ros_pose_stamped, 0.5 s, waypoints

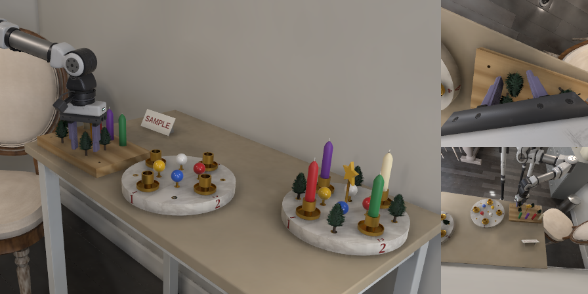R 573 -29 56, 0 -1 -100, -42 91 -1, 50. Base. Camera -251 -1058 575, 76 54 -37, 59 -80 5
pose: {position: {x: 0.5729, y: -0.0295, z: 0.0558}, orientation: {x: -0.217, y: 0.976, z: -0.004, w: 0.001}}
gripper: {position: 0.0503}
base: {forward: 0.0000, left: 0.0000, turn_left: 0.000}

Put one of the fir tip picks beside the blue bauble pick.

pose: {position: {x: 0.5729, y: -0.0296, z: 0.0614}, orientation: {x: -0.217, y: 0.976, z: -0.004, w: 0.002}}
gripper: {position: 0.0005}
